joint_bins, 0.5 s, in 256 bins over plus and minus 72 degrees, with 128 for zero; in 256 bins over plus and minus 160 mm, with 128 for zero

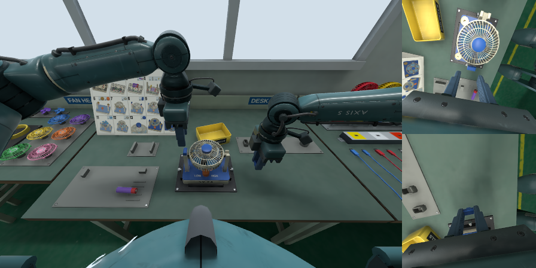R joints 112 49 -117 121 -82 74 -22, 384 -190 76, 0 0 -100, -100 0 0, 23. L joints 101 25 -83 106 103 -98 -8, 393 52 188, 0 0 -100, -100 0 0, 37. Torso joints 294. Base. Head 0 42. Camera 113 0 449, 74 0 -67, 0 -100 0

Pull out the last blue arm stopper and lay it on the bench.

122 133 123 128 119 123 125 27 126 128 127 130 126 130 129 87 128 128 128 128 128 128
